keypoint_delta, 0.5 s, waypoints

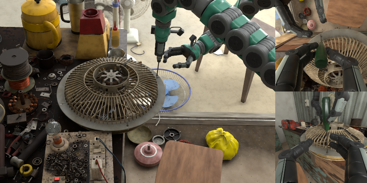R 166 1027 1309, -77 -1 -64, -64 -4 77, 40, tips 0 -29 145, 12 28 146, -12 27 147. L 113 973 1288, -3 100 5, -9 5 -99, 12, tips 0 17 145, 12 -14 146, -12 -10 146. Camera 1163, 2 67 74, 100 -3 0

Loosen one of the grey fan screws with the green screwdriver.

R501500499502499497496500504t500500500i500500500m500500500 L502501500501499511499501488t500482493i500516493m500513494
